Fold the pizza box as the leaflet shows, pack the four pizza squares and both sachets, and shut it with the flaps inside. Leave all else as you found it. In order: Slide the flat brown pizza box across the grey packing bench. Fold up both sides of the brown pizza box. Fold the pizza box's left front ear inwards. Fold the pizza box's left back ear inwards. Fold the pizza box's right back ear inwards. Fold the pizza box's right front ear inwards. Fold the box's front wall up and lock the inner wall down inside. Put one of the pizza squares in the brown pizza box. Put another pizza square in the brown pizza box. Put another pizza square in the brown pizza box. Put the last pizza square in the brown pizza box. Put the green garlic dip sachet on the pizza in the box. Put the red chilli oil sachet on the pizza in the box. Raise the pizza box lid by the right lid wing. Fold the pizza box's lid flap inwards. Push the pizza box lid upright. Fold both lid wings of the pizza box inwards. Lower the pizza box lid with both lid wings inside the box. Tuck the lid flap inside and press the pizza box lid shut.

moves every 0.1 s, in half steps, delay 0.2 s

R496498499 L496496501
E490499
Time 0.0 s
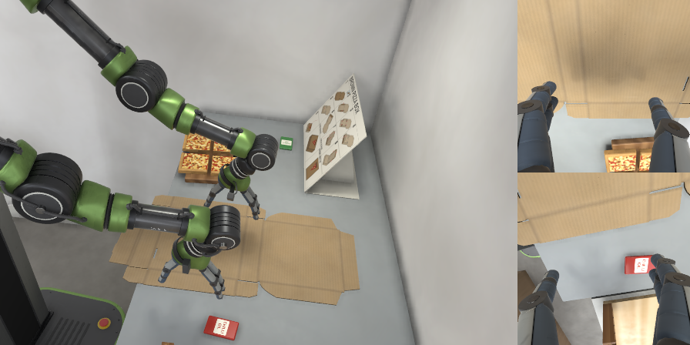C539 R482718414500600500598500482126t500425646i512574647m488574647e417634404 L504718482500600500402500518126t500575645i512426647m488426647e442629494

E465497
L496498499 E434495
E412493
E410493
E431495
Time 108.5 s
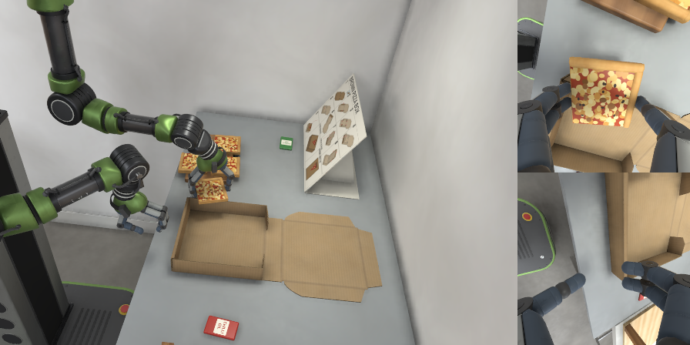C539 R450721458546589497589454495045t500468630i512531631m488531631e374662403 L488720498500600501599500516088t500553646i512448647m488447647e389662520

L507558453498522500500
L501568480
L498564494
L496554498
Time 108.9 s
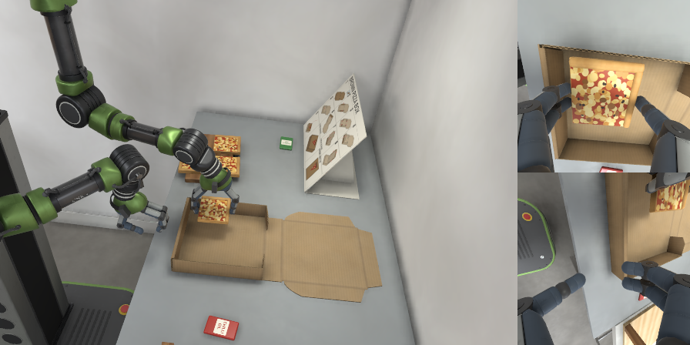C539 R450721458546589497589454495045t500468630i512531631m488531631e374662403 L491726485500600501600500494088t500553646i512448647m488447647e394662518

L496544500
L494536500
L496528500
L496516500
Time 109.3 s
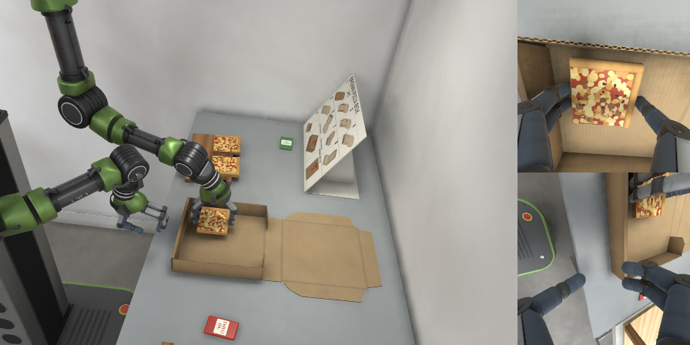C539 R450721458546589497589454495045t500468630i512531631m488531631e374662403 L491734484499600500600501494088t500553646i512448647m488447647e395662518

Lt500498500i500501500m500501500
Lt500501500i500500501m500500501
L498500500t500502500i500498500m500498500
Lt500503500i500497500m500497500
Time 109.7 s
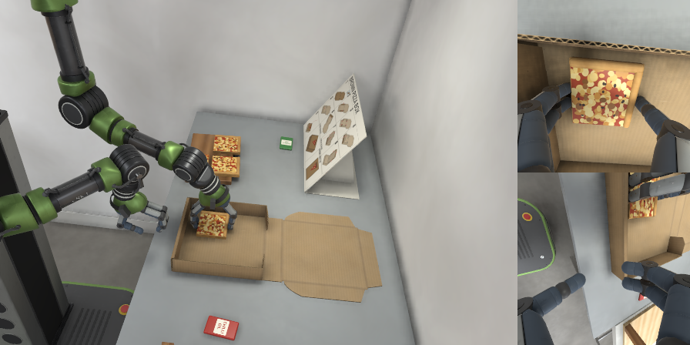C539 R450721458546589497589454495045t500468630i512531631m488531631e374662403 L490738484500600500600500494088t500553646i512447647m488447647e395662518

Lt500504500i500496500m500496500
Lt500507500i500494500m500494500
Li500495500
Li500496499m500496499
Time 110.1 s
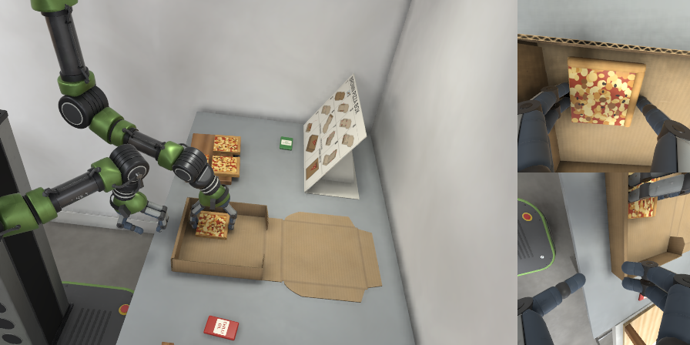C539 R450721458546589497589454495045t500468630i512531631m488531631e374662403 L490738484500600500600500494096t500557646i512444647m488444648e395662518

L498496500500500504500t500502499
L498490500501500514500
L500486500502500522500t500499500i500501500m500501500
L500484500502500528500t500495501i500504501m500504501
